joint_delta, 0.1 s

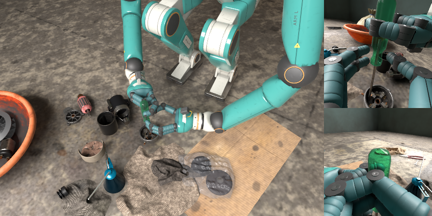R joints 32 17 -25 82 -21 29 107, 460 4 210, 69 73 -3, 73 -68 8, 0, tips 0 2 131, 12 -33 55, -12 -32 54. L joints 60 34 -77 60 -143 -54 -87, 434 -4 161, 46 -89 3, -88 -46 14, 29, tips 0 24 145, 12 -22 147, -12 -22 146. Torso joints 18. Camera 828 325 846, -51 -36 -78, -54 84 -4

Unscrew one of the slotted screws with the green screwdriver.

R500498502490500506497500t500518485i500525467m500539471 L505491500491501502502484t500493500i500507500m500506500
